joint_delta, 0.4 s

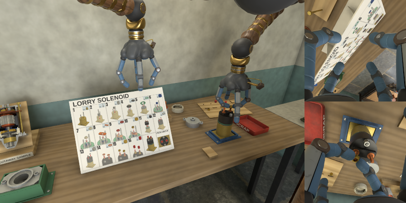R joints 23 97 -125 133 -110 61 -127, 406 -47 163, 0 0 -100, 50 86 -1, 11, tips 0 -14 163, 121 0 174, 0 16 163, -121 0 175. L joints 78 98 -99 129 -90 78 -49, 505 384 319, 0 0 -100, -17 -99 0, 83, tips 0 51 179, 52 0 179, 0 -51 178, -52 0 179. Torso joints 456. Base. Camera -191 553 569, 86 -28 -43, -32 -95 -3

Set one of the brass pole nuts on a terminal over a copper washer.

R497489489492486498503489t500504497i501500500m500494496r500500499 L500500500500500500500501i499500500m500500500r500500500 B500500500
